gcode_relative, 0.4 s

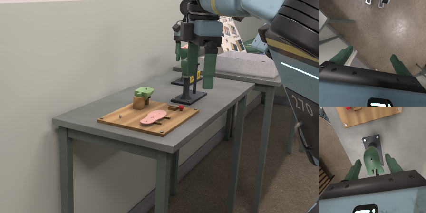R 239 -745 170, -1 -1 -100, 79 -61 0, 70. L 430 46 282, 0 0 -100, 0 100 0, 110. Base. Camera 693 882 478, -20 -93 -29, -98 20 5

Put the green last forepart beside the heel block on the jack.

T1 G91 G1 X6.4 Y8.3 Z17.5
